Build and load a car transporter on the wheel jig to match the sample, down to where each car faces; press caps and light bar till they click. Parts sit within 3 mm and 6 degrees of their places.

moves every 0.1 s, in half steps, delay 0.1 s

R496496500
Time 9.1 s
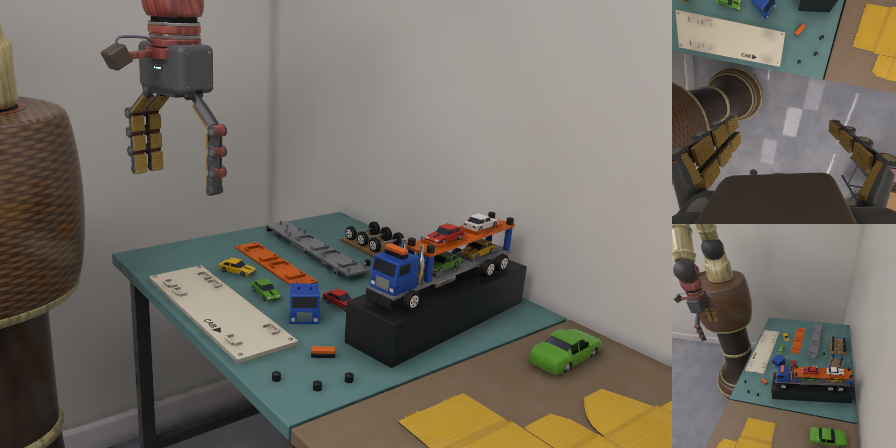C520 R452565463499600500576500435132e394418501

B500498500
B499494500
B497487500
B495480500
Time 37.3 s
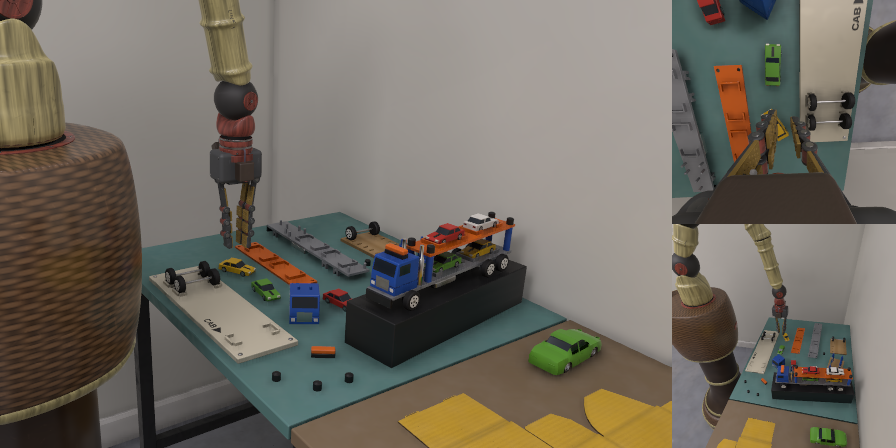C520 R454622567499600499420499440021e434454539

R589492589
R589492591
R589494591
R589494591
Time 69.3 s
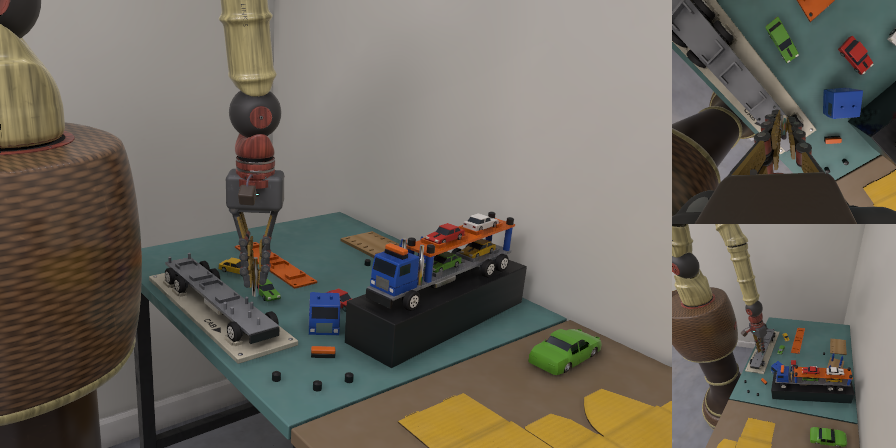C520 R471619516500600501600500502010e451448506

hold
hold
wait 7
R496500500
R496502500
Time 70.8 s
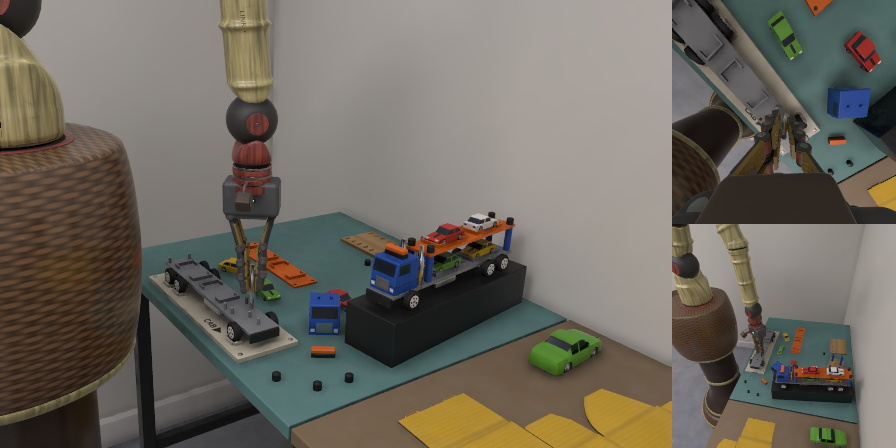C520 R469622515500600501600500502010e452450506

R498508498
R498508498
R498508498
R498506498
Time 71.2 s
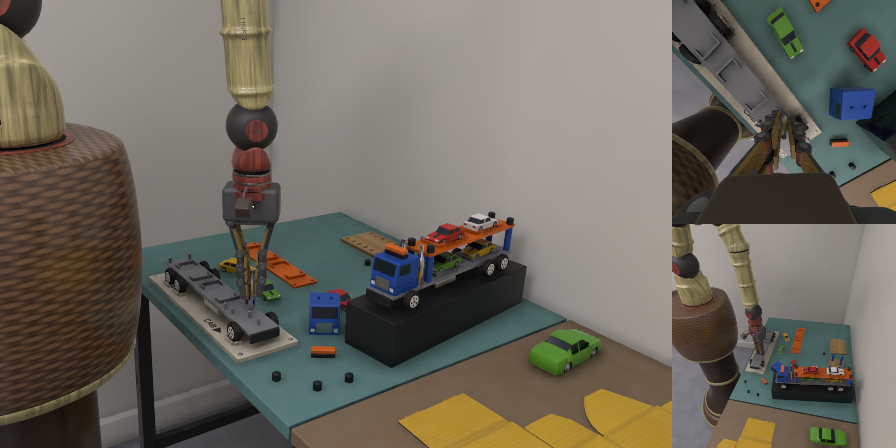C520 R469625515500600501600500501010e453452507

hold
R498500498
hold
hold
R498498498
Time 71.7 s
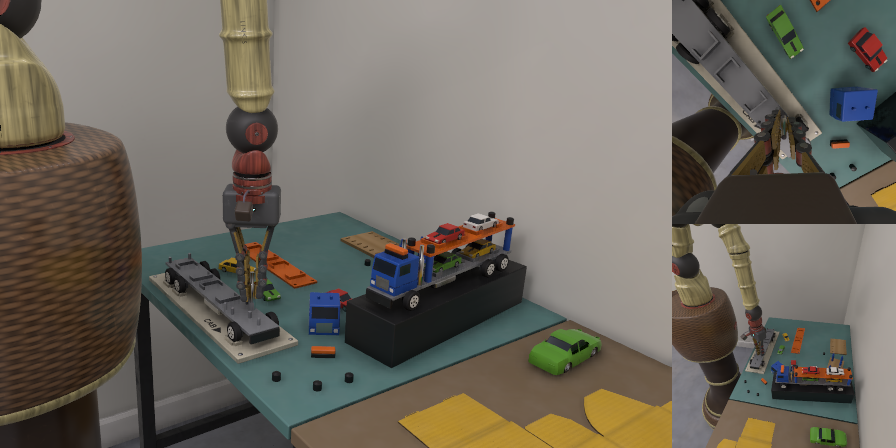C520 R469625515500600501600500502010e453453507

hold
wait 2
R498498500500500500518
hold
hold
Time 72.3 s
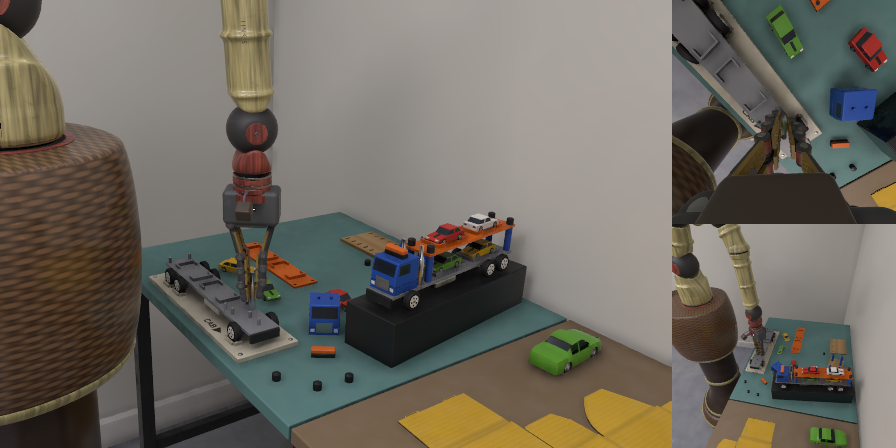C520 R469625515500600501600500502010e453453507

R498498498
hold
hold
R498492498
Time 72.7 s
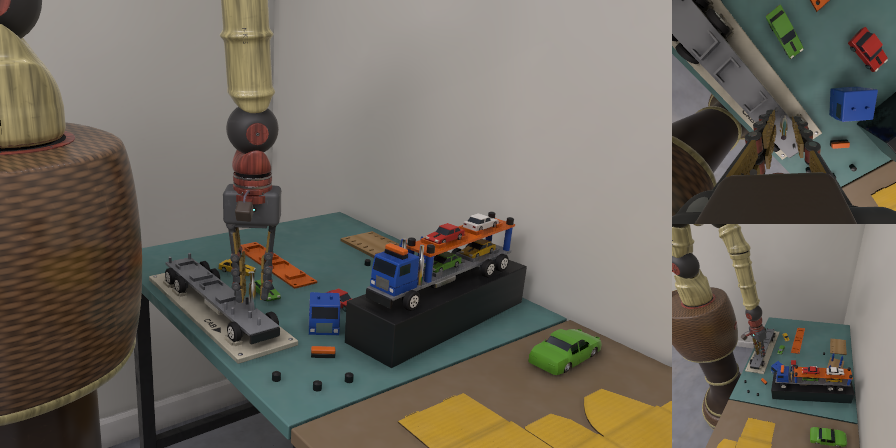C520 R469626515500600501600500502027e453453507

R498480498
R498468498
R498460500
R498452500
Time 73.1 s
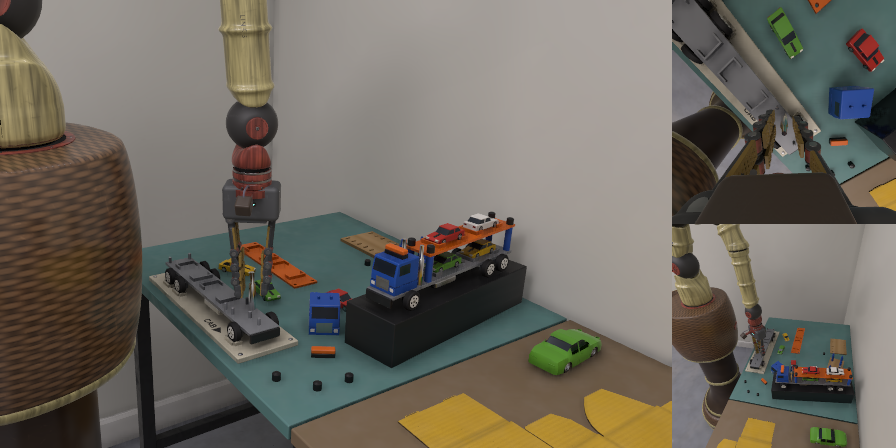C520 R469623515500600501600500502028e452450506

R502444502
R512442508500502500500
R529448519500508500500
R551458536500516502500
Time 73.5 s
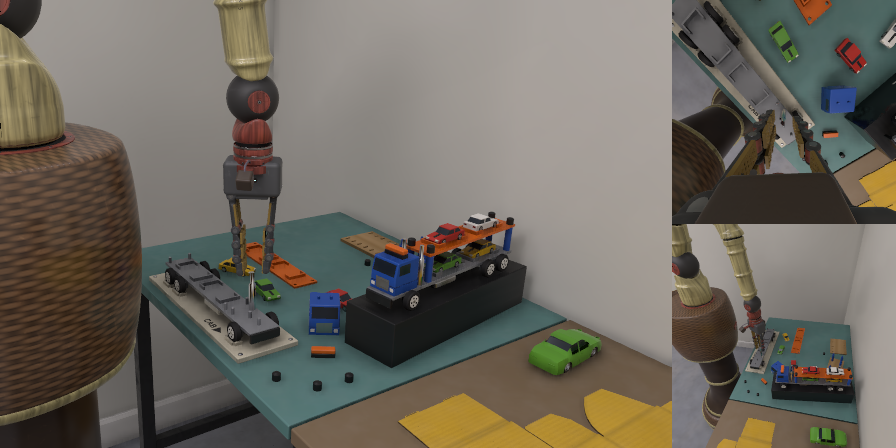C520 R470612516500600501600500501028e446441504

R574470552500532502500
R592482563500550502500
R598490567500568500500
R596496565500580500500
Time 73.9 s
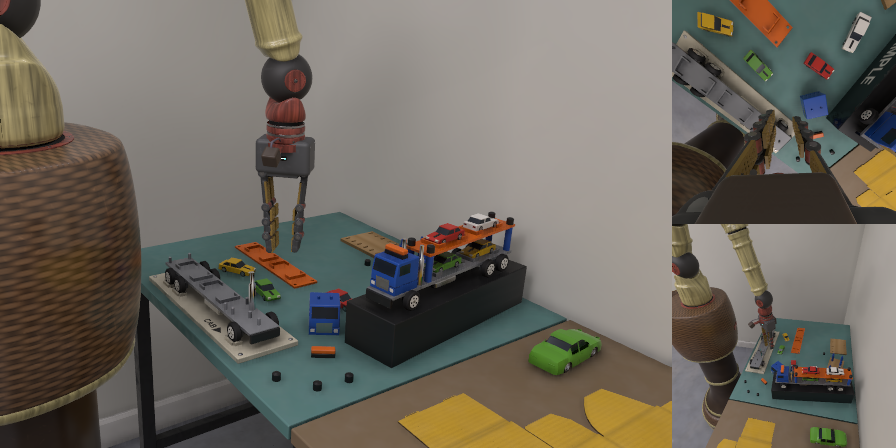C520 R485606526500600500598500479028e449440507

R590500563500584498500
R588504561502584498500
R586504561502584498500
R588504561502584500500
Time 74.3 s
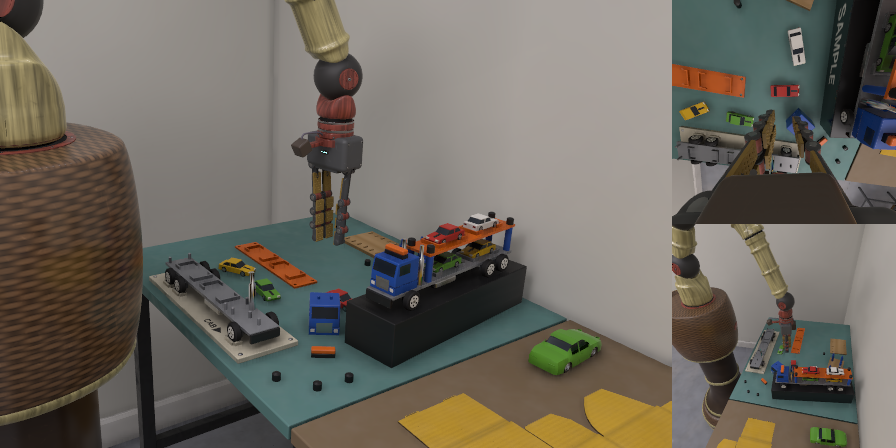C520 R505606539500600500570500429028e457447513

R590504561500584500500
R590506561500584498500
R588506561500584498500
R586504563502584498500
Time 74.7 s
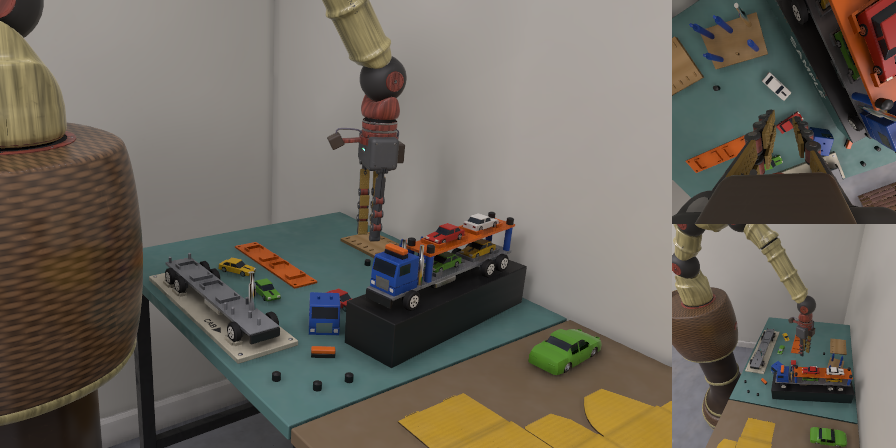C520 R524608552499600499517499401028e466458519

R590504563502584498500
R592508565502578498500
R592512565500566498500
R586514561500550498500
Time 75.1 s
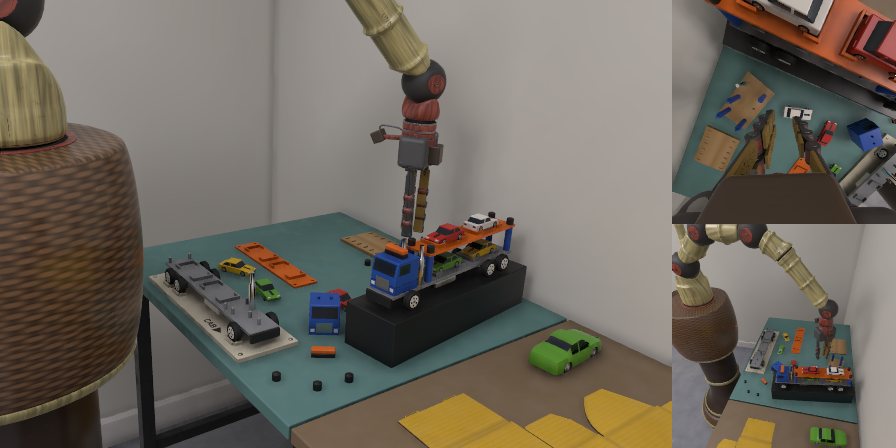C520 R543610565499600500459499409028e474472525

R572516552500532496500
R553516540502516496500
R533516525502506496500
R518514513
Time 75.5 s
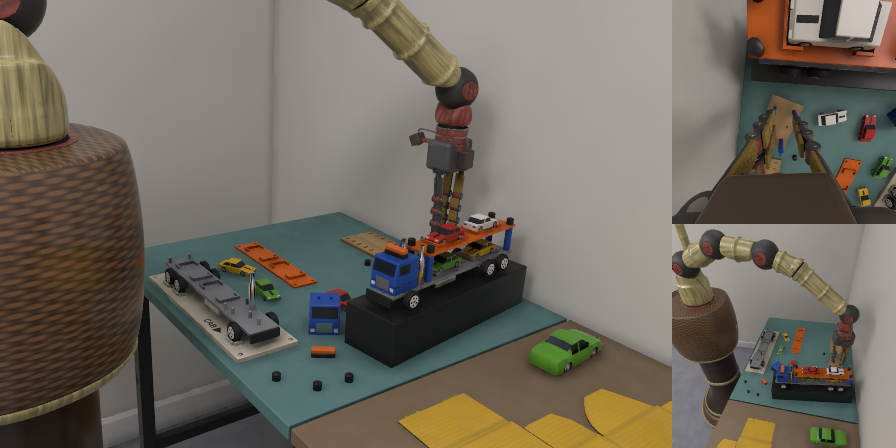C520 R559614576499600499437498423028e481491530

R504506502502500498500
R500498500
hold
hold
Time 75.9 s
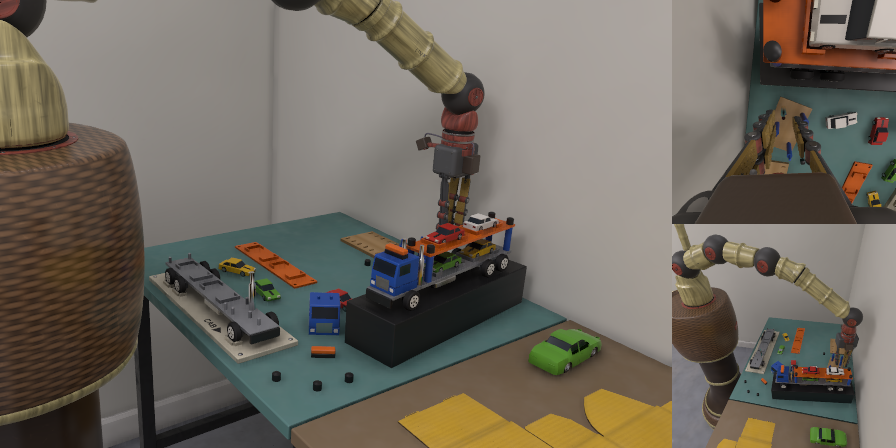C520 R562616578499600500436499423028e482496531

hold
hold
hold
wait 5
R494494498
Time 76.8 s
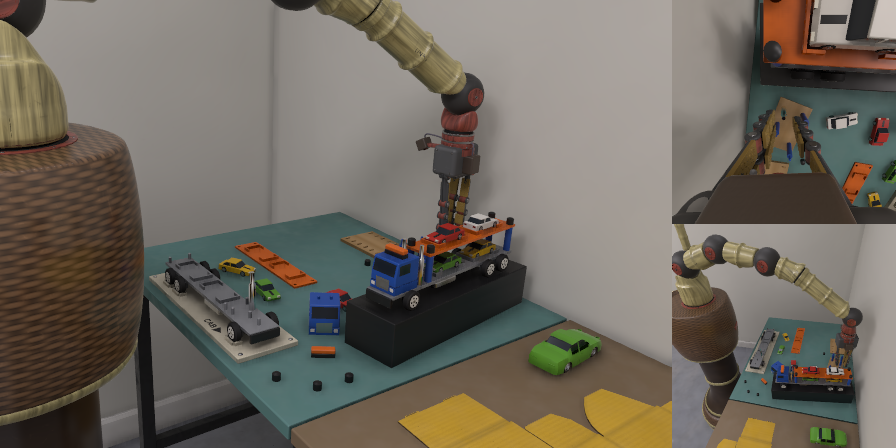C520 R562617578500600500436500423028e482496531

hold
R496494500
hold
R496498500
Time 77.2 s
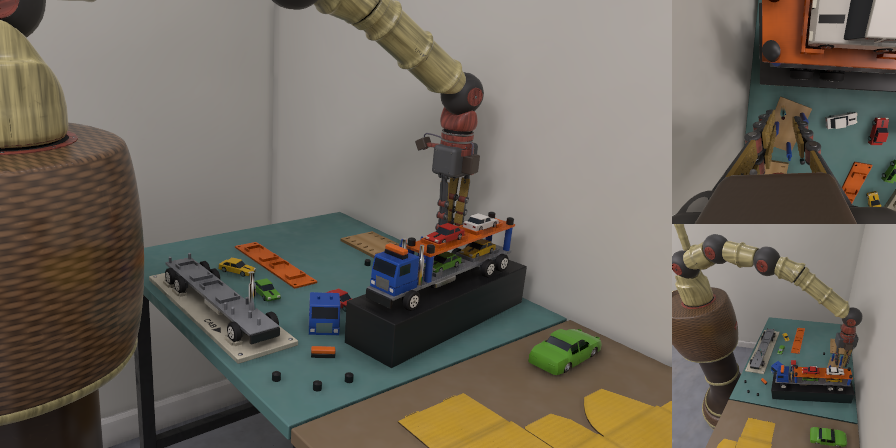C520 R562616578500600500436500423028e482496531

R496506498
R496518498498500500500
R496534500
R494546500
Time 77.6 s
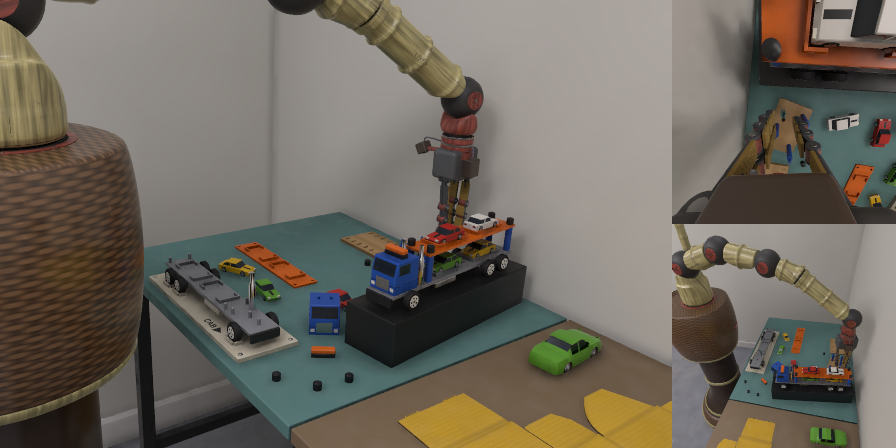C520 R562619578499600499436499423028e482498531

R496550498500500498500
R498546498
R496538498
R496526498
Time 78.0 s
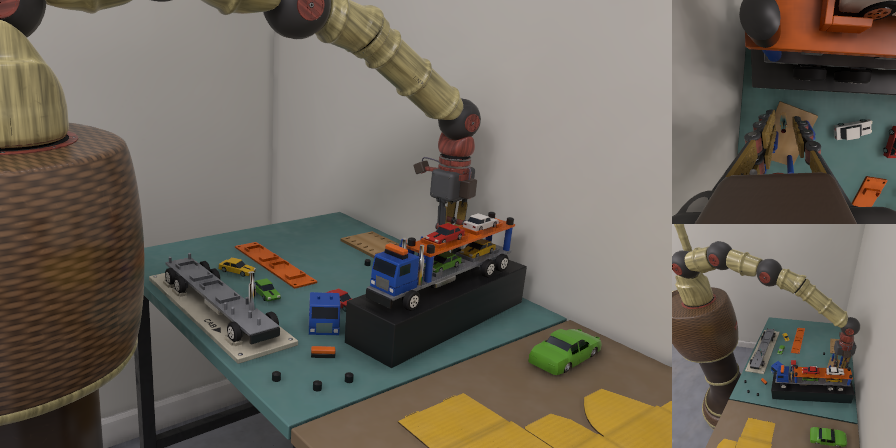C520 R562630578500600499436499423028e483507532

R496512500
hold
hold
R496494498
R496494498500500500472
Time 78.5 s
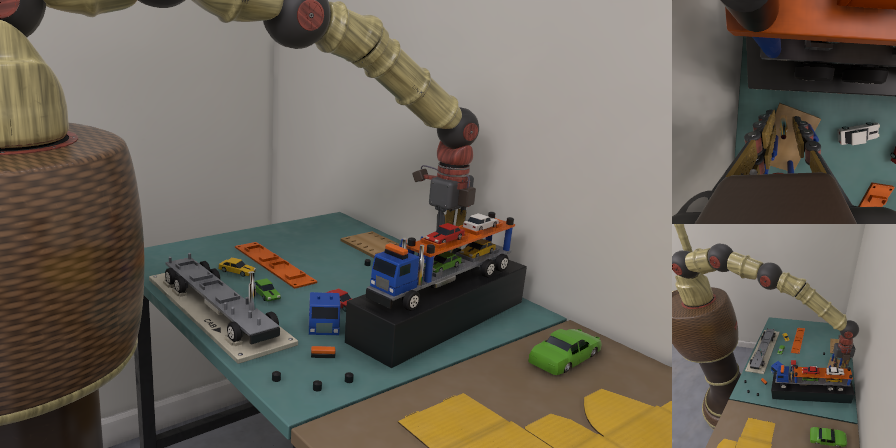C520 R562633578500600499436499423028e483511532

hold
R496496498
hold
hold
hold
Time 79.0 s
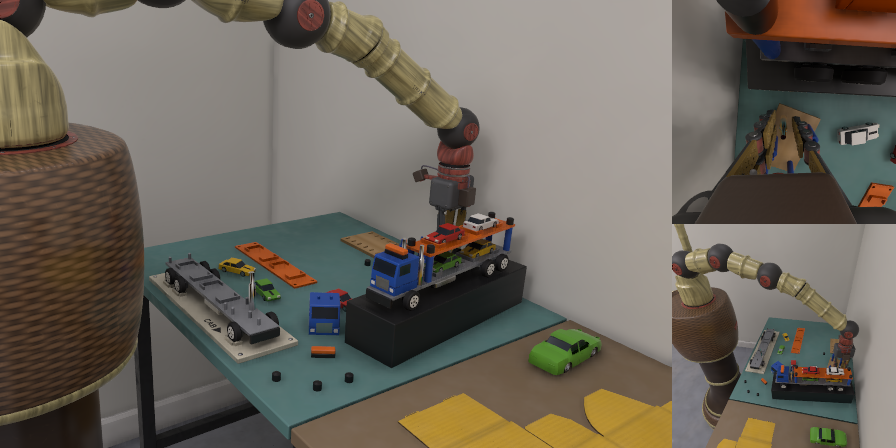C520 R562633578500600499436499423023e483511532

hold
hold
hold
hold
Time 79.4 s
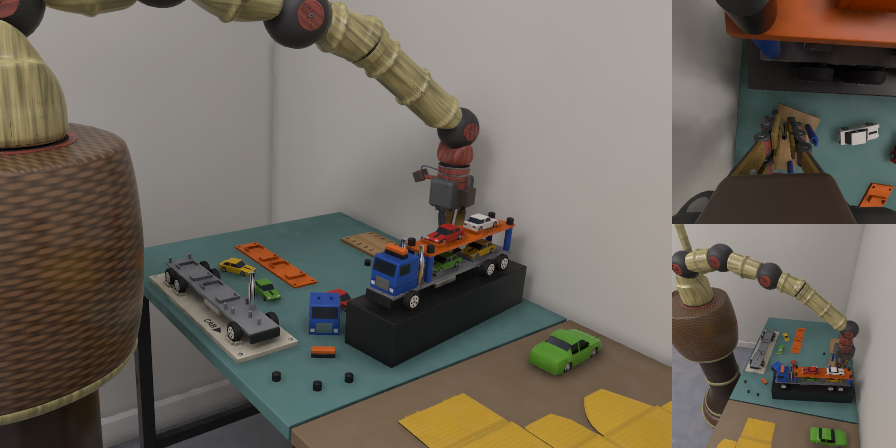C520 R562633578500600499436499423010e483511532

R496492500
R496482500
R494466498
R490446496
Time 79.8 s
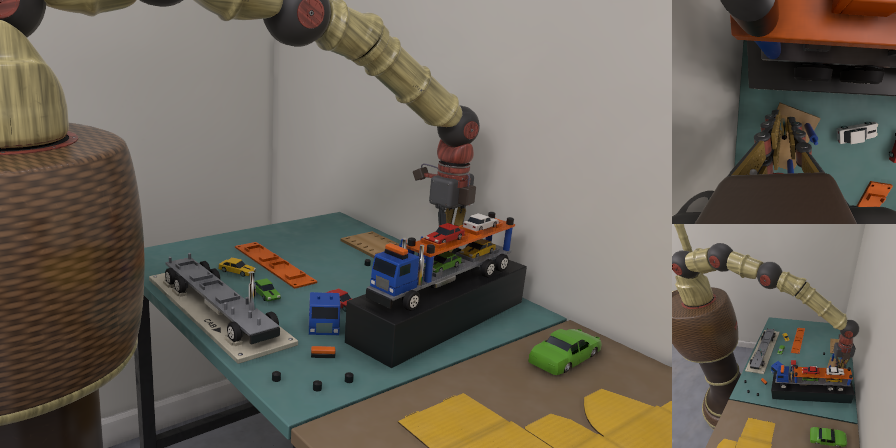C520 R562633578500600499436499423010e483510532

R484432489500498500500
R469422479500492500500
R449424466500486502500
R429432454500478502500
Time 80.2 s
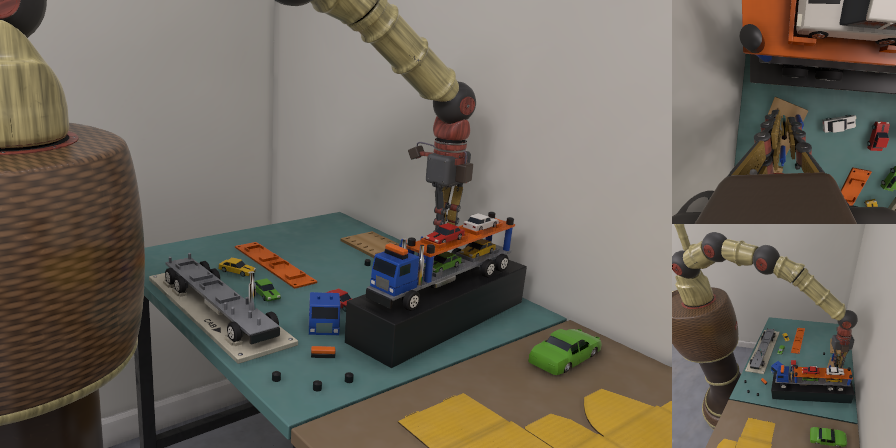C520 R559621576501600499438500422010e481494530

R418444445498470502500
R408456437498458502500
R400462433498448502500
R392470429498442502500
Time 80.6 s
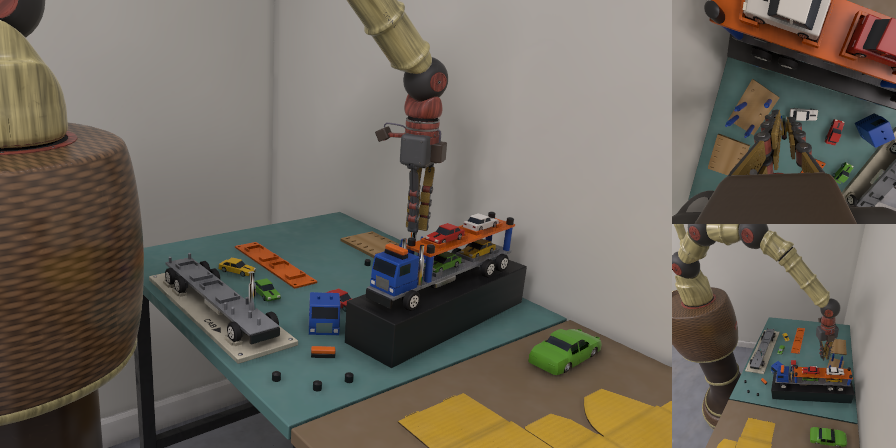C520 R544609565501600500456501410010e473470525

R390474426498438502500
R390478426498436504500
R392478427498436504500
R392478427498436502500
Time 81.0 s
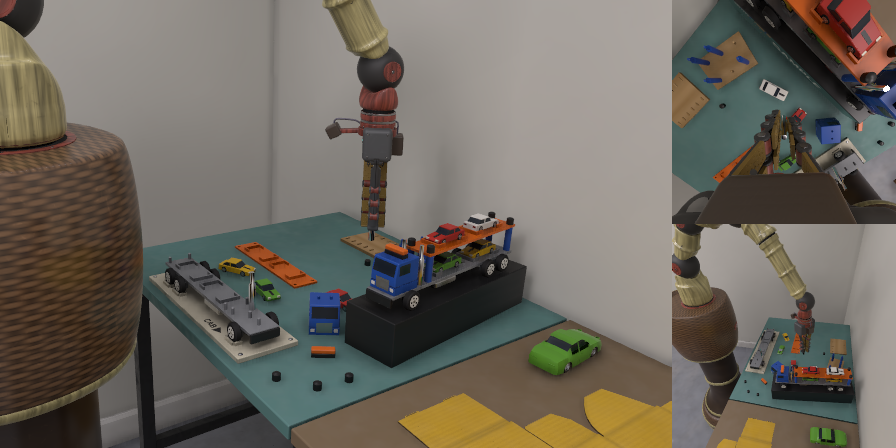C520 R519603548501600500503500400010e463453517

R390478426498436502500
R390478426498436502500
R392480427498436502500
R392482427500436502500
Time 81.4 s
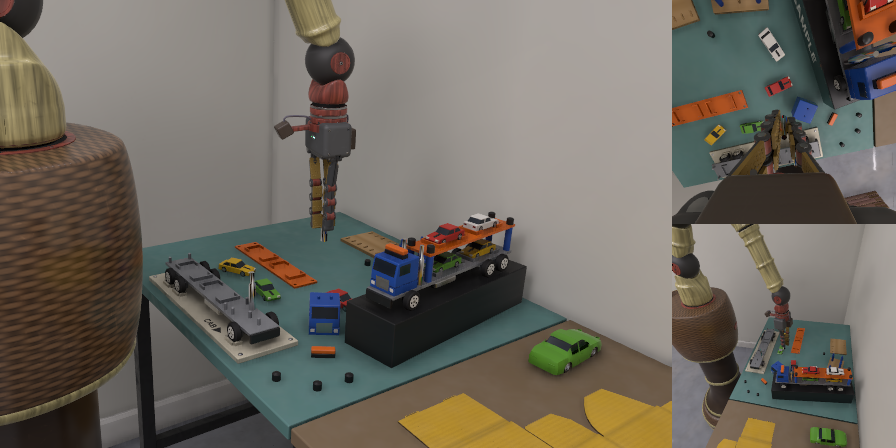C520 R497599533501600500547500412010e451440509

R392488429500438502500
R398498431498444502500
R406508437498452502500
R422520445498462500500
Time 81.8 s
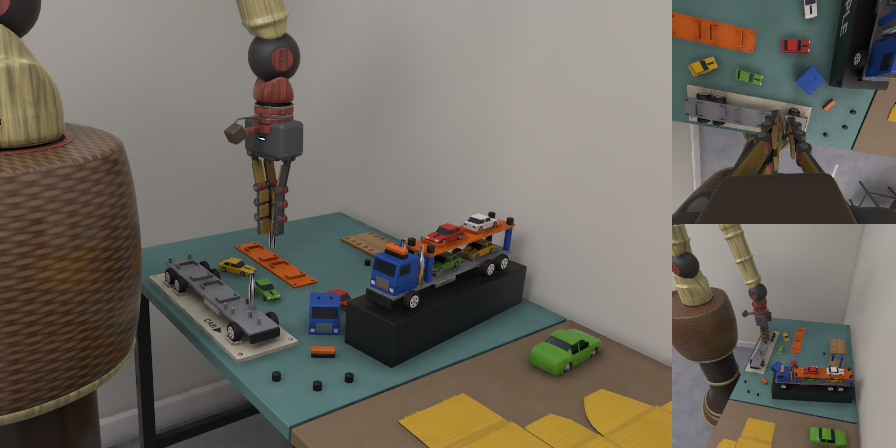C520 R475598519500600501579500439010e441432502

R435534456500470500500e508512496
R451550466500478502500e530532509
R467562475500484502500
R482568485500488500500
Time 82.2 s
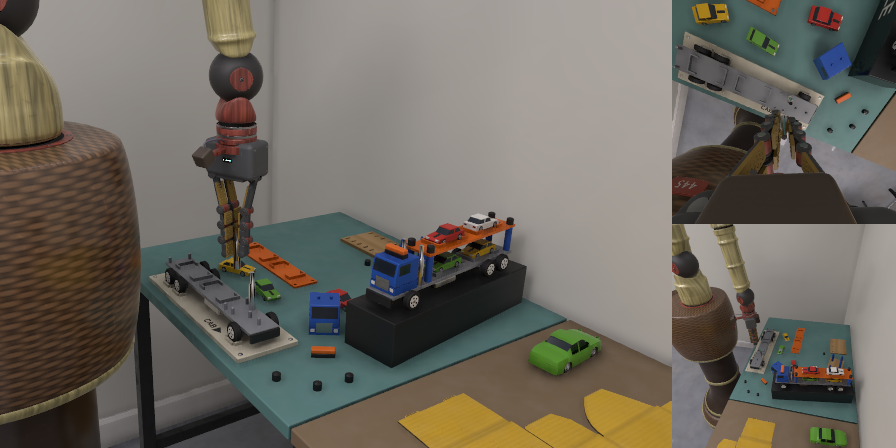C520 R463606511499600501590501456010e441434500

R492562494500492498500
R494548498
R496532498
R498514498
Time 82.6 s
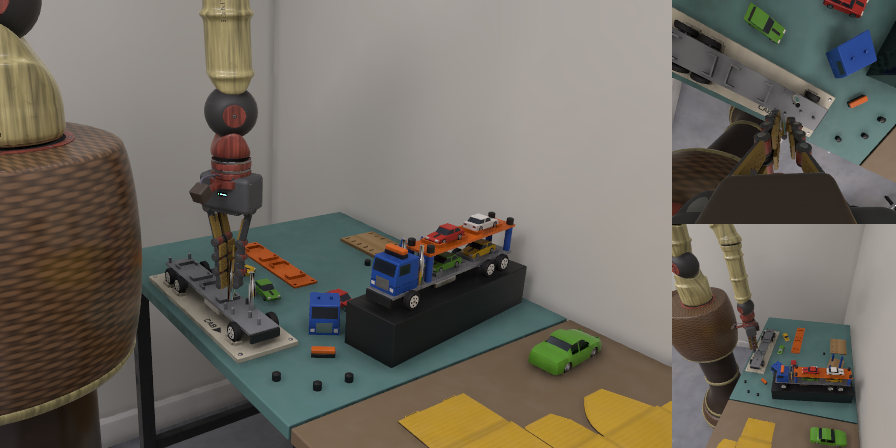C520 R461619510499600500592501461010e448445503

R498502498
hold
hold
hold
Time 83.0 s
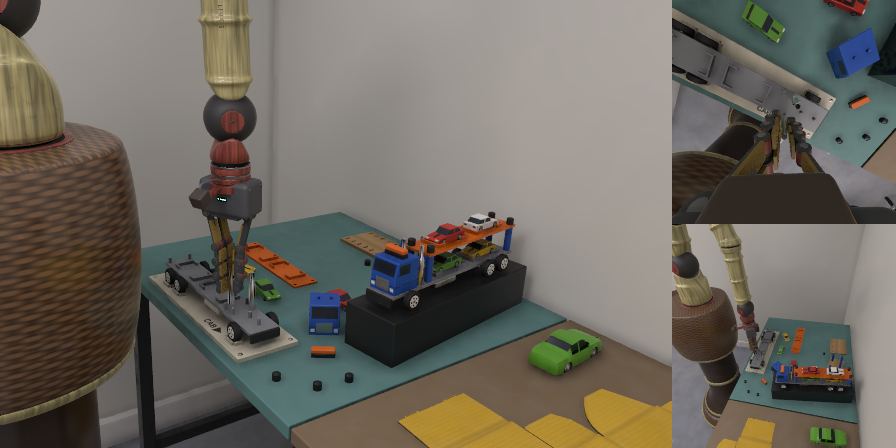C520 R461620509500600500592500461010e447448503

hold
hold
R498500498
hold
hold
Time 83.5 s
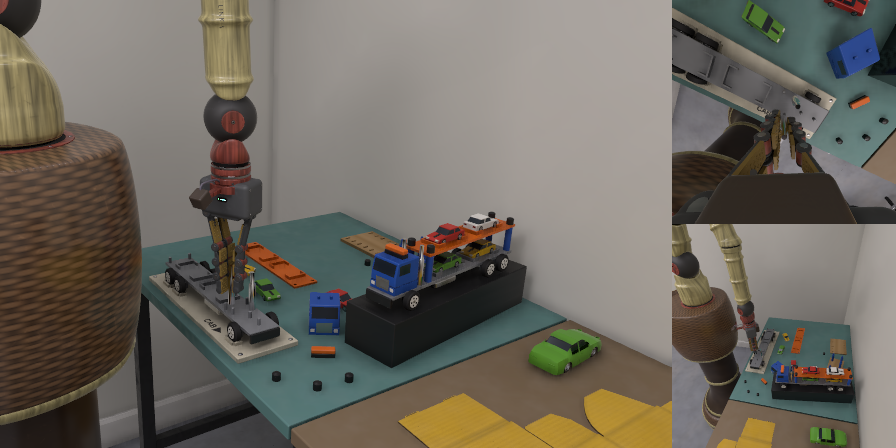C520 R462620510500600500592500461010e448448503

hold
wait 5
R500498500
R502500500
R502502500
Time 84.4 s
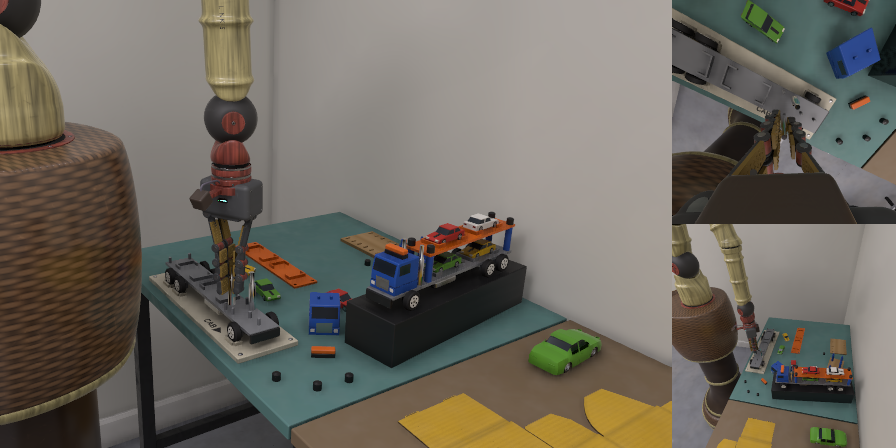C520 R462621510500600500592500461010e448448503

R500506498
R498508498
R498508498
R498508500
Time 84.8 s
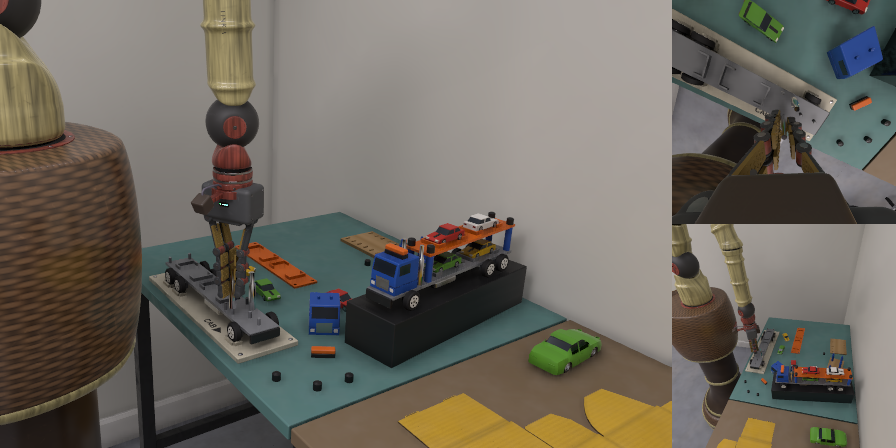C520 R462622510500600500592500461010e448450503

R496510500
R498510500
R500508498
R498506498
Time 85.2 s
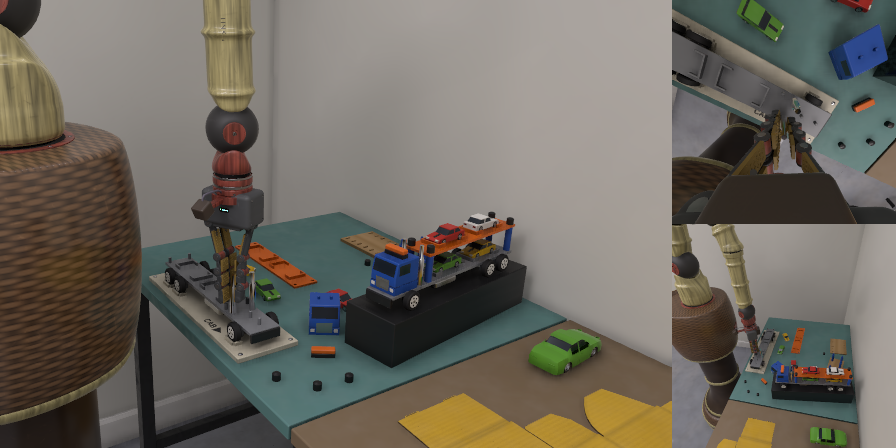C520 R462625510500600500592500461010e449452503

hold
hold
hold
R498498498500500500518
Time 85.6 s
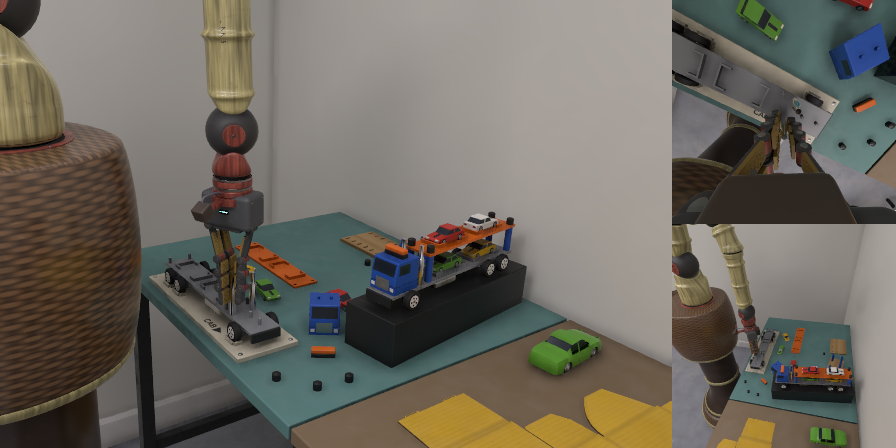C520 R462625510500600500592500461010e449453503

hold
hold
R496496500
R496484500
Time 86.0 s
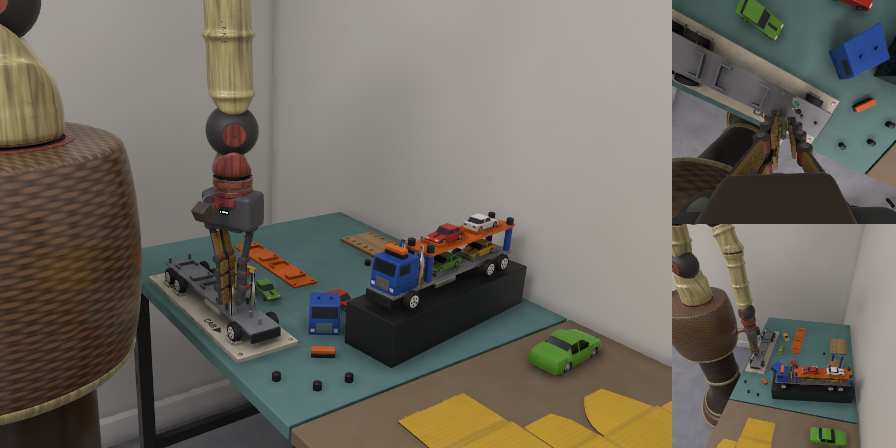C520 R462625510500600500592500461015e449453503

R498472498
R498462498
R498454500
R502446502
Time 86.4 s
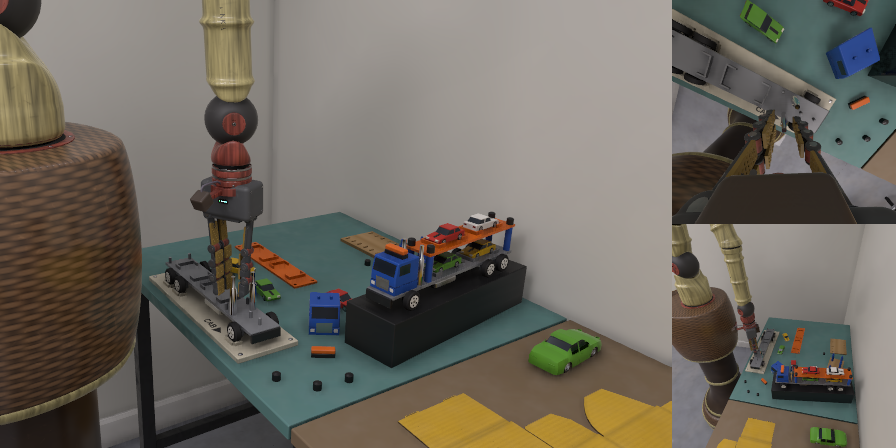C520 R462620510500600500592500461028e448448503

R506442504
R523446517
R543454531
R568468550
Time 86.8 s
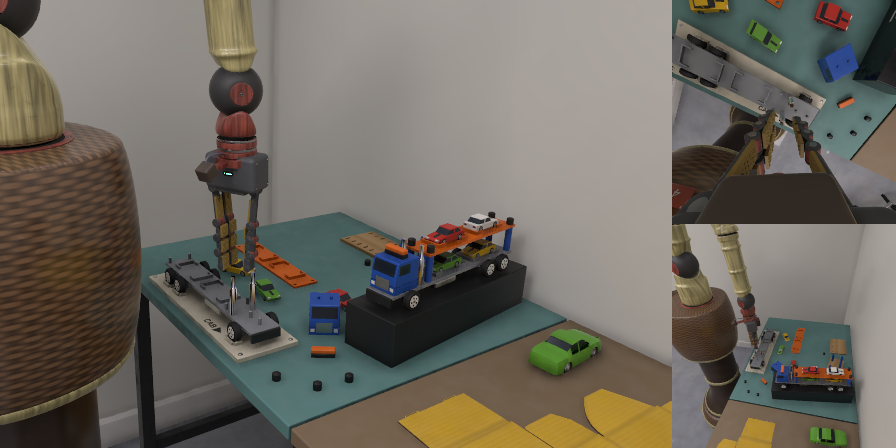C520 R465609512500600501592500460028e444438502

R586480563
R600490571
R604498575500498500500
R606504575
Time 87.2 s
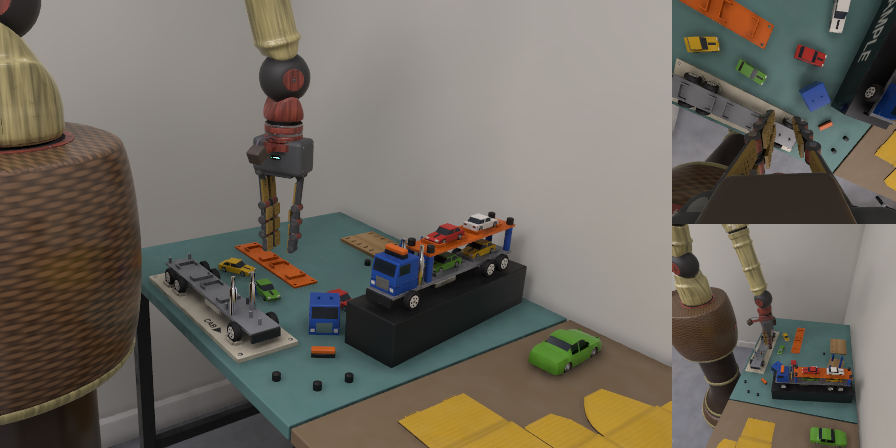C520 R484606525500600500592500461028e448439506

R606508575
R604508575502498498500
R604508575
R604508575
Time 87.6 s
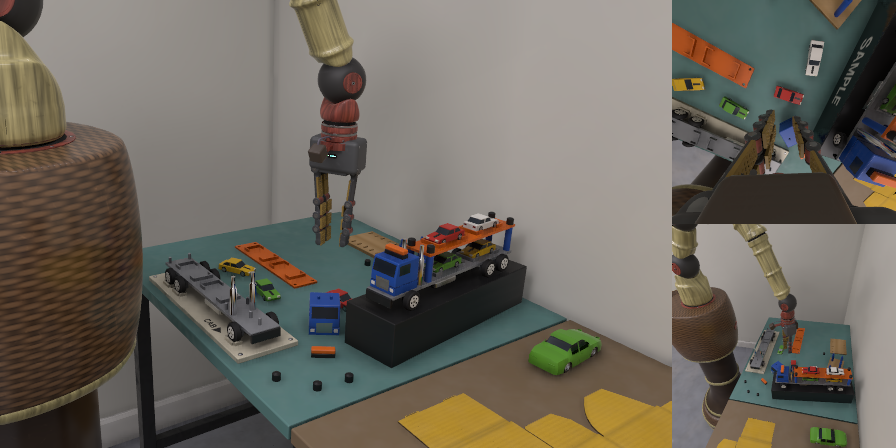C520 R506608541499600500593501462028e458448514

R604510577
R604510577
R604512575502498498500
R596514571
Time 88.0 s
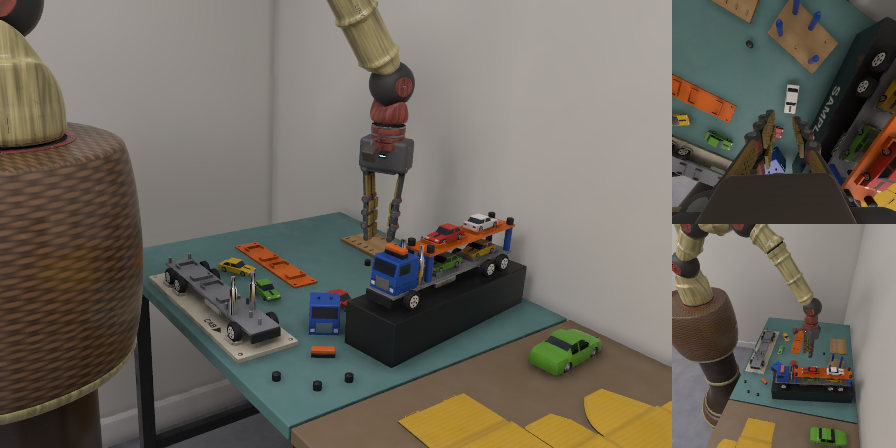C520 R529611557499600500593501462028e467461521

R586516563
R570516552
R557516542
R537516527
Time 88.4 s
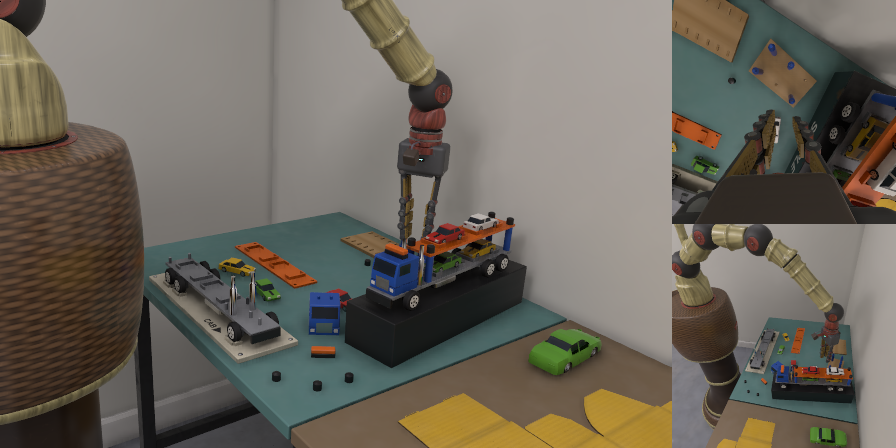C520 R546615570499600500593501463028e476477527

R522516515
R506510504
R502500502
hold
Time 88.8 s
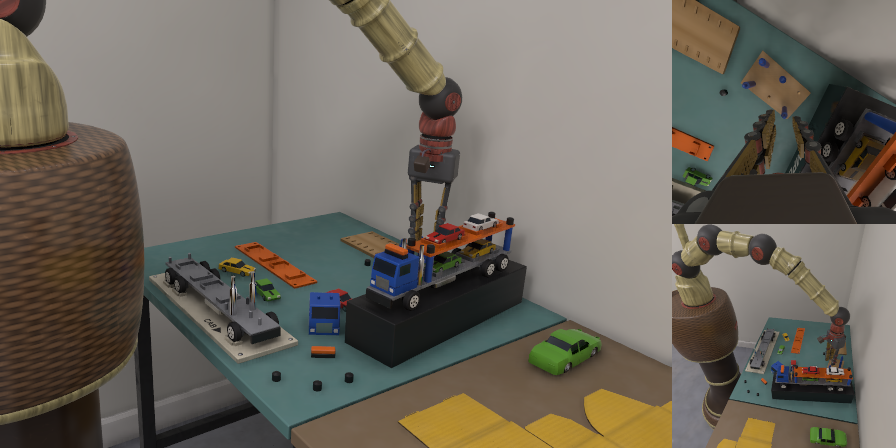C520 R551618573499600500593501463028e478485529

hold
hold
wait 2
R494496498
hold
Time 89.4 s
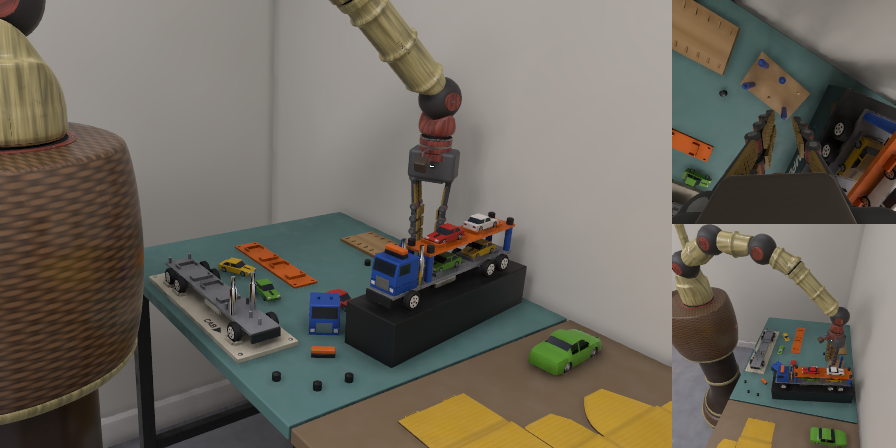C520 R551618573500600500593500463028e478485529

R496494500
hold
hold
hold
hold
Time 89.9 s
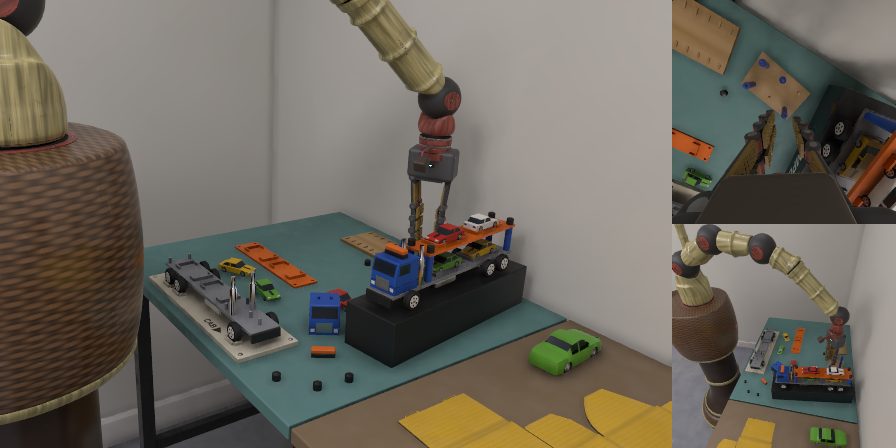C520 R551618573500600500593500463028e478485529

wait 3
R498510498
R498528498498500500500
R498548498
R498554500
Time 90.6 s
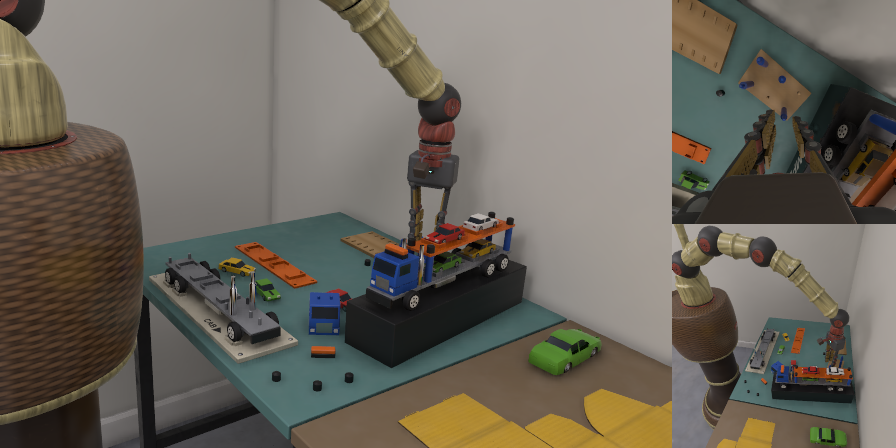C520 R551622573499600500593500463028e479487530

R496550500
R496536500
R498516500
hold
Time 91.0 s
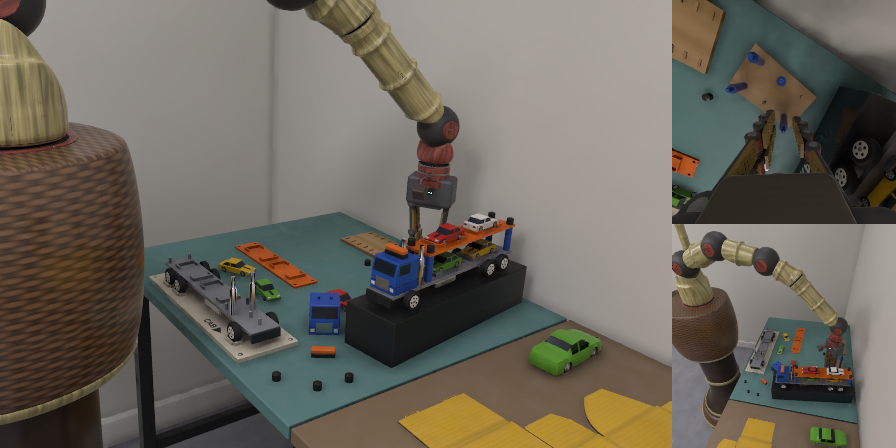C520 R551632573499600499593500463028e480496531

hold
hold
R496496498500500498472
hold
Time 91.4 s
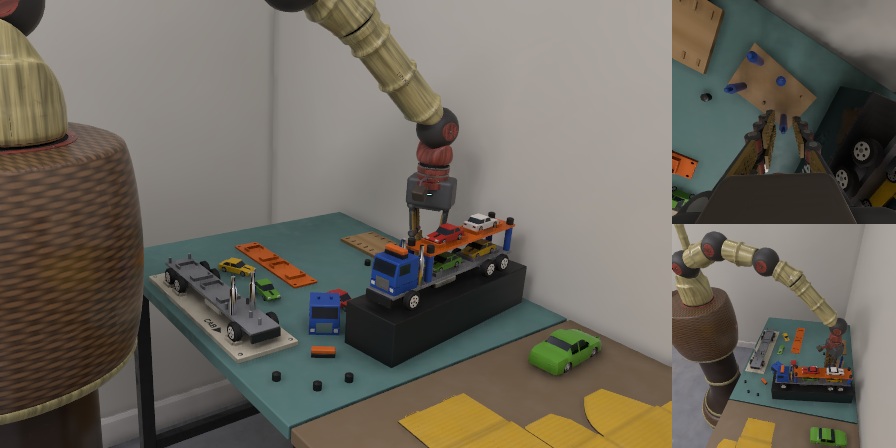C520 R551633573500600500593500463028e480497531

R496496500500500500500
hold
hold
hold
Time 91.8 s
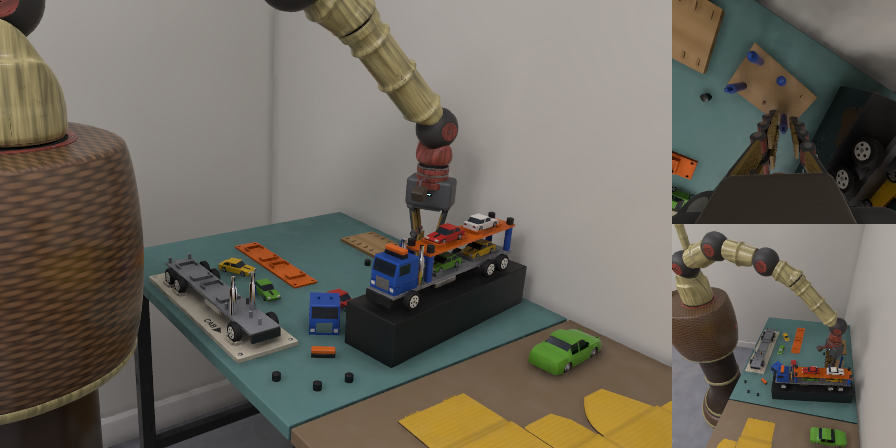C520 R551633573500600500593500463018e480497531

hold
hold
R496494500
R496480500
